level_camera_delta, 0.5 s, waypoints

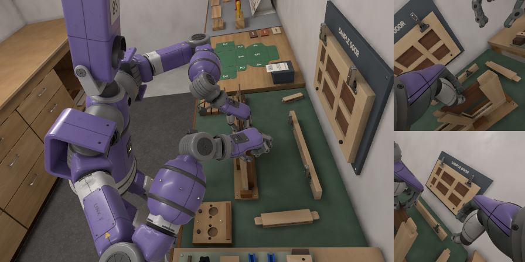R 63 582 513, 32 93 18, 86 -37 35, 38, tips 15 20 124, 24 73 126, 6 73 125, -10 40 66. L 34 659 691, 1 100 1, -99 1 17, 1, tips 15 -38 124, 24 -54 125, 5 -53 125, -10 -43 55. Base. Camera 908, -13 67 73, 98 19 0

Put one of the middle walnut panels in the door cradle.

R500500500500500500499t500500500m500500500r500500500 L500577500500500500499t501483494i498507497m500510494r500500500 B500500500
